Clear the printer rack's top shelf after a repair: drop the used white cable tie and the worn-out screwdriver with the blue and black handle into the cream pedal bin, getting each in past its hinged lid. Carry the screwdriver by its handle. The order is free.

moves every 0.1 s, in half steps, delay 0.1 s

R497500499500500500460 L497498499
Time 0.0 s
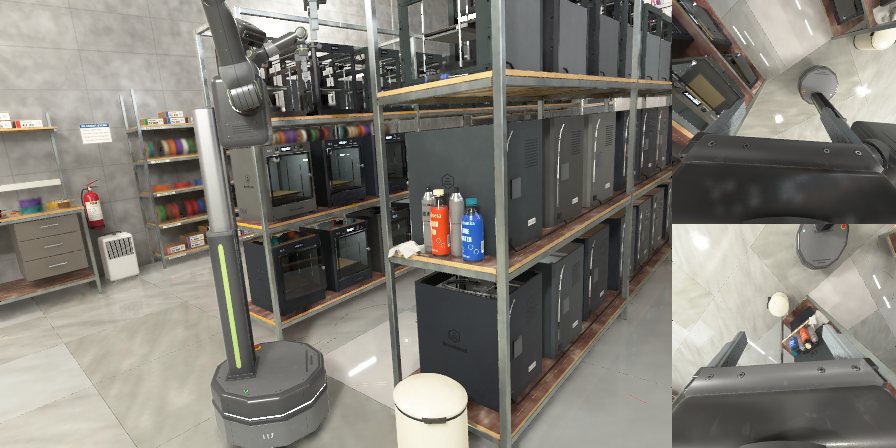C511 R489423591500600500493500600110e418383583 L468424816500600500507500400110e400396813

R498504496500500500460
R503512492503502501460
R509526485504504500500
R517542478507506501460 L497500497
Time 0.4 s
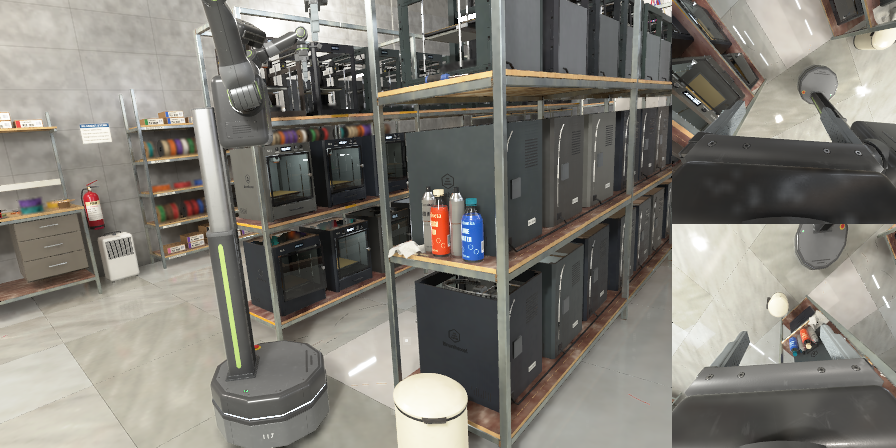C511 R490425591500600501494499600096e419384582 L468424817500600500507500400110e400396813

R525560471512508502471
R531574464513510501500
R531586464513510501500 L497498497
R531590464515512500500
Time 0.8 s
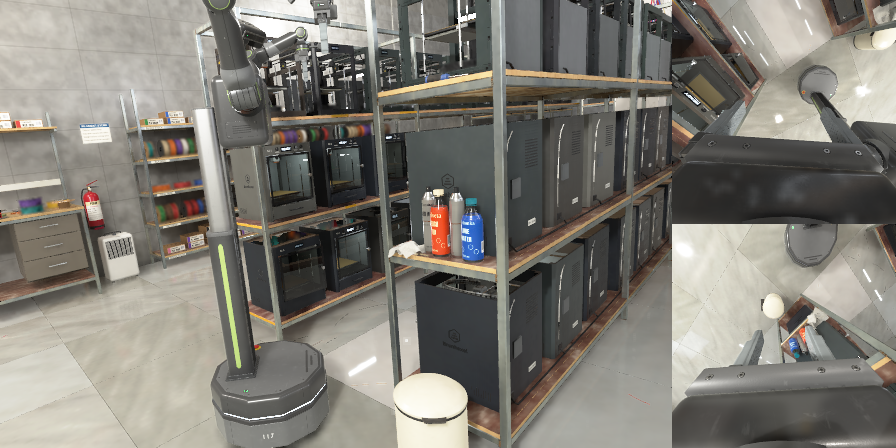C511 R497440584499599510501490600060e424392573 L468424816500600500507500400110e400396813

R530592466516512498500
R528592467516514498500
R525592471517516495500
R525592471517516493500
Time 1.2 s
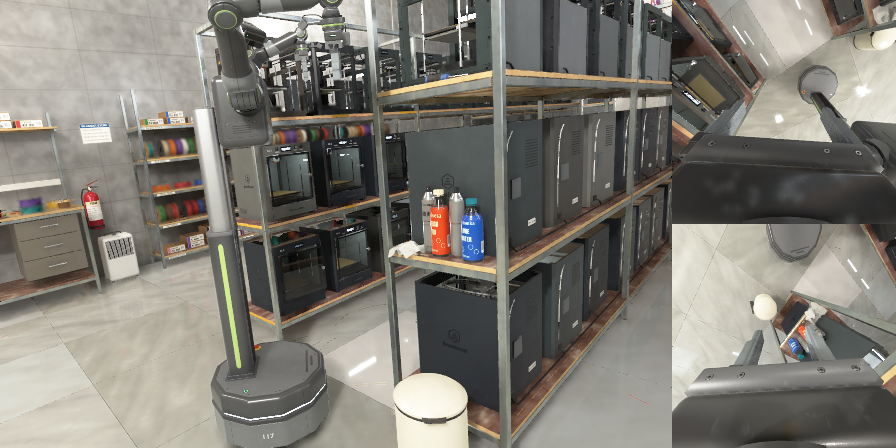C511 R504461576501597523511477597060e430407560 L468424816500600500507500400110e400396813

R525590471517516493500
R525586471516518491500
R524584473515518490500e498598464
R523584476517518489500
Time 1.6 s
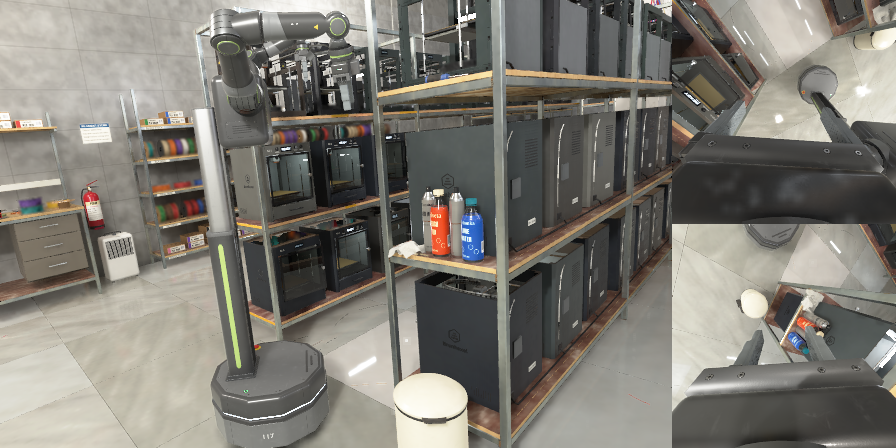C511 R511481570510593535521463591060e432425551 L468424816500600500507500400110e400396813

R523584478517520489500
R523586478516522487500
R527588476516524485500
R530590473516526485500
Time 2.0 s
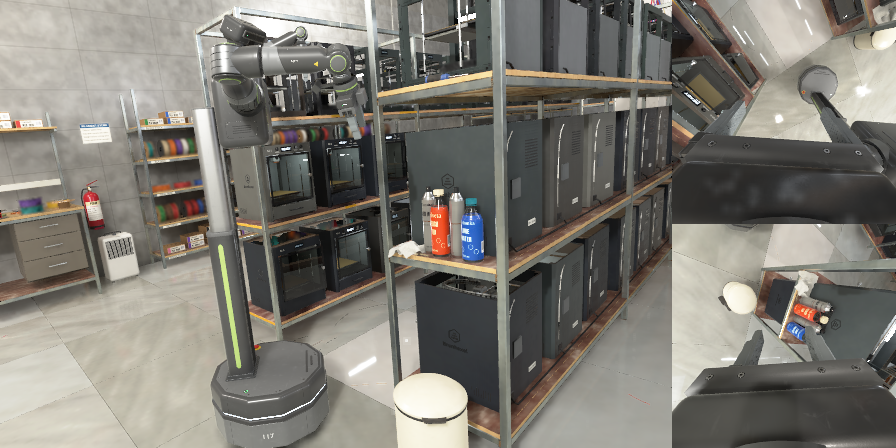C511 R517501564525586545531449580060e430446546 L468424816500600500507500400110e400396813

R531590470515526483500
R532590467515528483500
R531590466513530484500
R532590467510530483500
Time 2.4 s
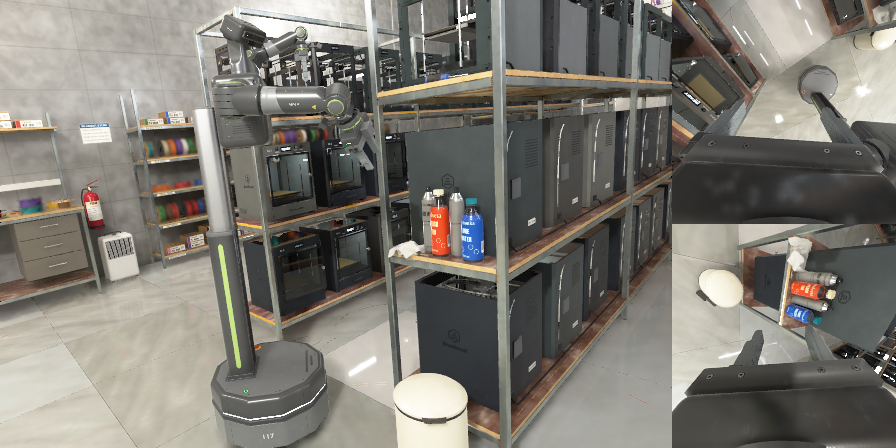C511 R525522557545576547539436566060e429469546 L468424816500600500507500400110e400396813

R532592467510530483500
R532592467508530484500
R532592467507530484500
R530592468505532485500
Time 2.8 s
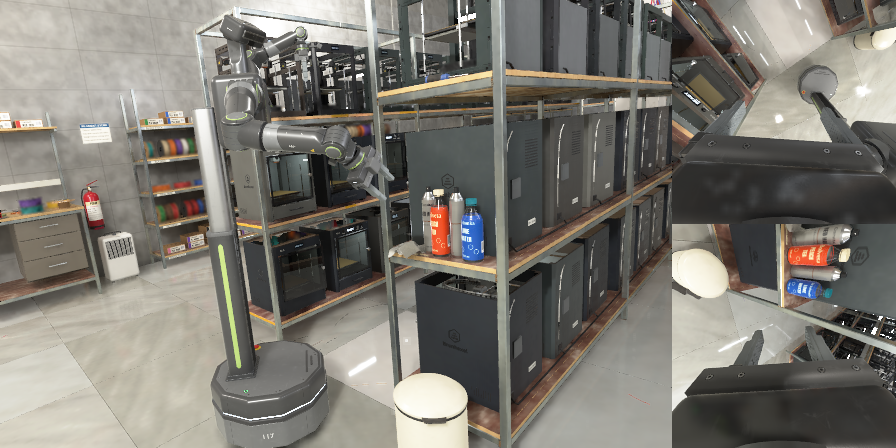C511 R532543550563566541544426551060e430490552 L468424816500600500507500400110e400396813

R530592473502532488500
R528590473500534489500
R523578478499530492500
R518562482498526494500
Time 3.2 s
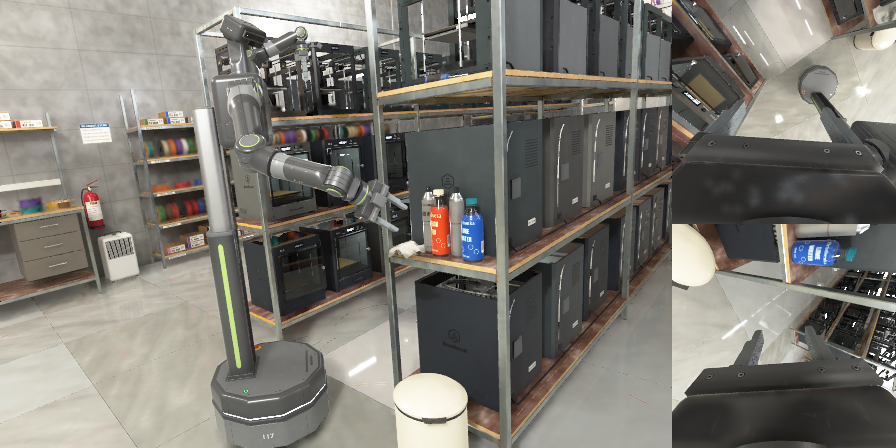C511 R539564543577559525548421537060e435506562 L468424816500600500507500400110e400396813

R512542487497520497500
R505526491497512499500
R500512496497506499500
hold
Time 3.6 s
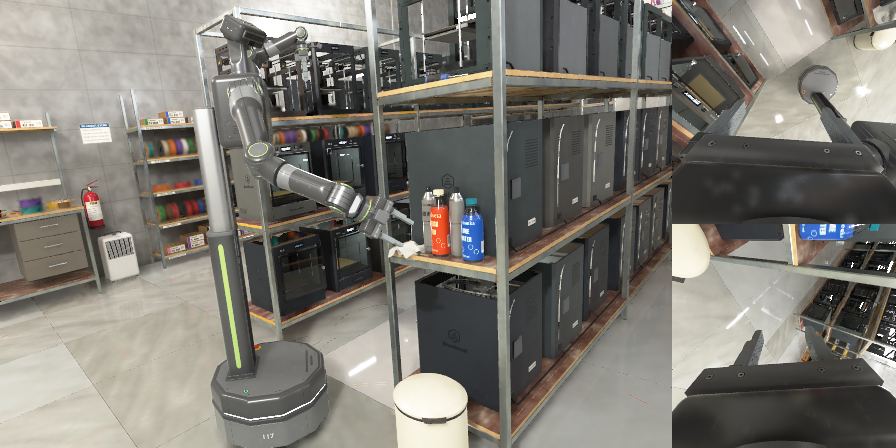C511 R542573541581557514551420533060e440512568 L468424816500600500507500400110e400396813

R497498499500502500500
hold
R498498501
R499500503 L496502502
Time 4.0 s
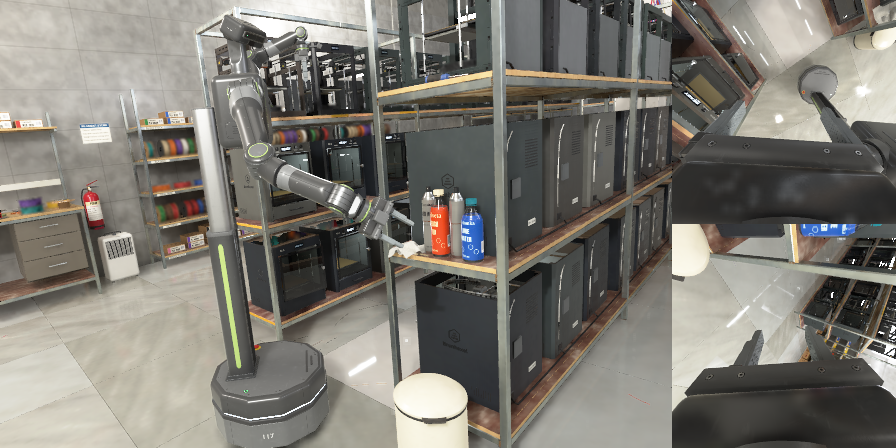C511 R542573541581557513551420532060e440512568 L468424816500600500507500400110e400396813

R499504503e505506502 L496506502e501504497
R498510501e503514501 L496512502e503510497
R496518502e503520501 L496520502e503516497
R497524499e503526501 L496526502e503522497
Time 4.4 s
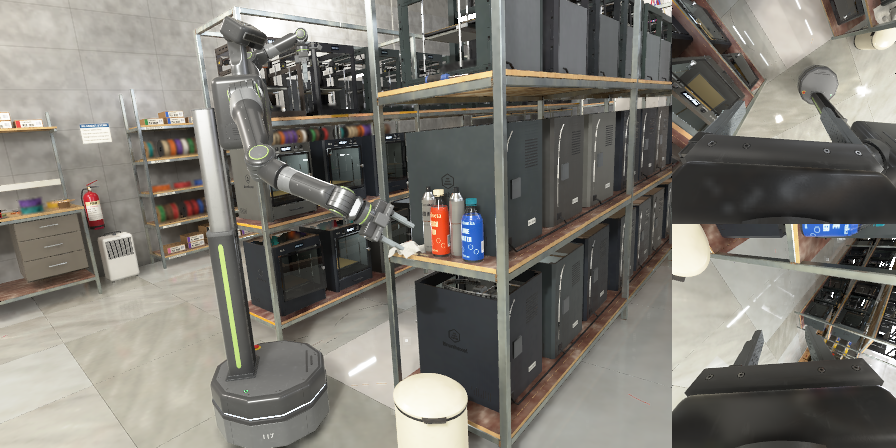C511 R542576541581557513551420532060e440514569 L468426816500600500507500400110e400398813

R498530501e504532500 L496530502e502528495
R498534501e503538501 L496536500e503534497
R498540501e505540502 L496542500e502540499
R498546501e509542505 L496548502e502544504
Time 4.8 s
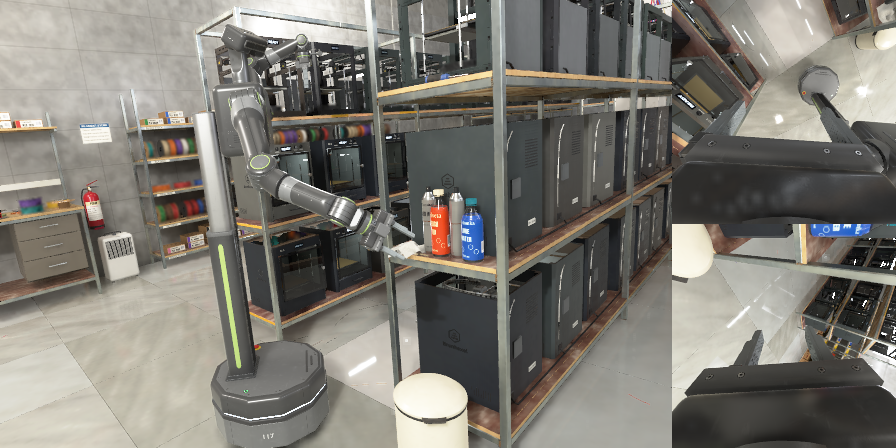C511 R542583541581557513551420532060e440521569 L468434816500600500507500400110e400405813

R498544501e509542505 L496548502e502544504
R498542501e505542502 L496544502e503540501
R498540501e505542502 L496542502e502538499
R498538501e504540500 L496540502e501536497
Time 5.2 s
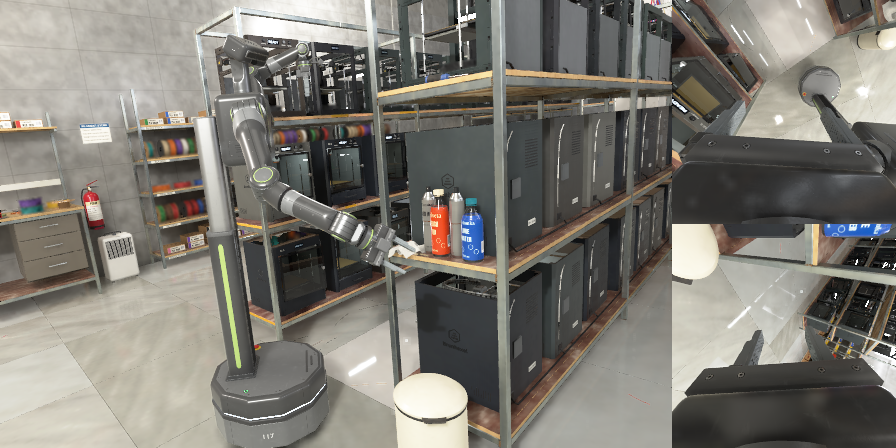C511 R542594541581557513551420532060e441531569 L468444816500600500507500400110e400416814

R498536501e504540500 L496538502e503536497
R498536501e504540500 L496538500e501536497
R498536501e503538501 L496538500e502534495
R498538501e504540500 L496540502e503536497
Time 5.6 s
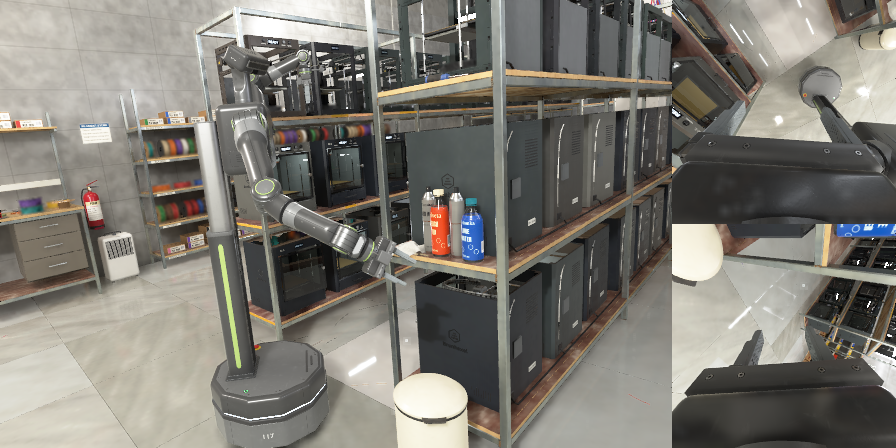C511 R542603541581557513551420532060e441540569 L468453816500600500507500400110e400425815

R498536501e502540499 L496538502e502536495
R498538501e503540501 L498540501e503538497
R497538499e504540500 L496540502e501536497
R498536501e503540501 L496538502e503536497
